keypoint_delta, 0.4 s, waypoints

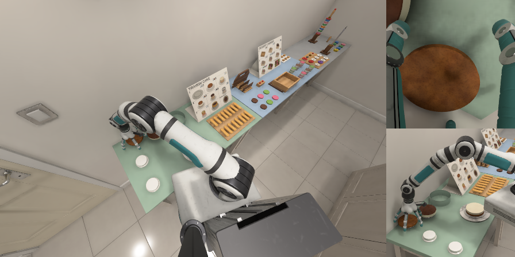R -432 836 445, -5 100 5, -94 -3 -35, 158, tips 0 -89 147, 86 -28 146, 53 73 147, -53 73 146, -86 -28 146. Base. Camera 888, 0 84 54, 100 0 0

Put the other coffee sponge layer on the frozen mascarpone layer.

R510500508496500499504500501t500499500i499500500m499499500r501500500l501500500 B500500500
